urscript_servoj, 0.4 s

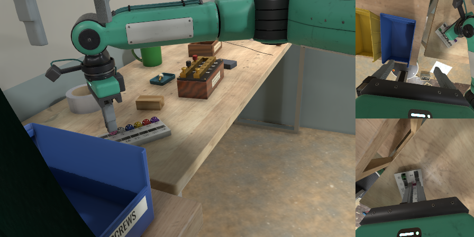R joints 87 38 -86 74 85 -91 -19, 718 -288 47, 3 -2 -100, 82 -58 4, 11. L joints 121 -1 -95 66 120 -97 68, 572 -113 315, 0 0 -100, 0 -100 0, 110. Torso joints 557. Camera 240 201 389, 46 -76 -46, -88 -47 -10
servoj([1.5178, 0.6699, -1.5012, 1.3002, 1.4814, -1.5820, -0.3288]) # right
rq_move(230) # right
servoj([2.1048, -0.0205, -1.6533, 1.1582, 2.0956, -1.7005, 1.1908]) # left
rq_move(0) # left
set_torso([0.557])

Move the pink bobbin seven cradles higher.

servoj([1.5317, 0.7104, -1.5423, 1.4829, 1.3953, -1.5438, -0.1807]) # right
rq_move(237) # right
servoj([2.1062, -0.0220, -1.6526, 1.1532, 2.0964, -1.7035, 1.1883]) # left
set_torso([0.555])
